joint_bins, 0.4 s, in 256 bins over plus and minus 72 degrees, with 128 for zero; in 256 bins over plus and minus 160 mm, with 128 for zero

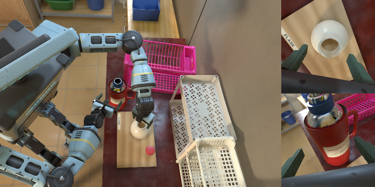R joints 91 -1 -106 96 -141 16 -149, 305 265 161, -8 90 -43, 100 7 -4, 110. L joints 114 41 -113 95 -92 67 133, 512 241 122, -1 1 -100, 98 -19 -1, 86. Torso joints 430. Base. Camera 627 -236 1211, -15 50 -85, 90 43 9

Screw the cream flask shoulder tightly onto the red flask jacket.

129 126 126 124 129 124 127 255 128 128 128 128 128 128 128 199 128 128 128 128
